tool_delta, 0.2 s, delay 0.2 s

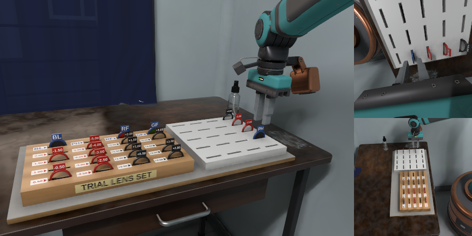R 238 247 685, 0 100 0, -41 0 91, 22. Camera 338, 2 35 94, 100 -4 0

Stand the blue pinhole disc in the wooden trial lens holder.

R501500519
